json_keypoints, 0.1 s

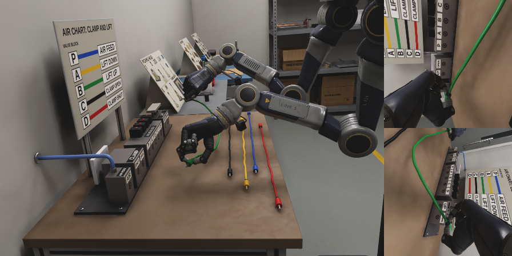R 615 -255 970, 63 -27 -73, 42 91 3, 3, tips 17 33 107, 18 57 109, 6 45 63, -10 43 55, -22 42 51. L 557 208 910, 26 66 -70, -95 32 -6, 2, tips 18 -33 107, 18 -57 109, 7 -44 63, -10 -42 56, -22 -41 51. Base. Camera 426 1006 1282, 14 -94 -32, -99 -11 -9
{"right": {"points": [540.4, -223.2, 1057.7, 610.7, -265.5, 969.4, 620.3, -244.6, 970.1], "thumb": [17.1, 33.3, 106.7], "index": [18.3, 57.3, 108.8], "middle": [6.3, 45.3, 62.5], "ring": [-10.0, 43.4, 55.4], "little": [-22.0, 42.3, 50.6]}, "left": {"points": [526.0, 129.1, 994.5, 546.8, 211.9, 909.4, 568.0, 204.7, 910.6], "thumb": [17.6, -33.3, 106.7], "index": [18.2, -57.3, 108.6], "middle": [6.8, -44.2, 62.6], "ring": [-9.6, -41.6, 56.1], "little": [-21.8, -41.4, 50.6]}, "base": [0.0, 0.0, 0.000]}

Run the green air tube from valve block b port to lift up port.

{"right": {"points": [542.0, -226.9, 1057.9, 615.8, -262.3, 969.5, 622.8, -243.2, 970.1], "thumb": [17.8, 41.3, 101.9], "index": [20.7, 46.9, 102.0], "middle": [6.3, 45.3, 62.7], "ring": [-10.1, 43.7, 55.3], "little": [-21.6, 42.2, 50.5]}, "left": {"points": [526.1, 128.8, 1035.4, 554.4, 208.7, 949.9, 572.8, 200.8, 950.9], "thumb": [18.1, -40.5, 102.5], "index": [20.0, -47.3, 102.6], "middle": [6.8, -45.0, 61.9], "ring": [-10.6, -43.6, 55.1], "little": [-21.5, -41.5, 50.2]}}
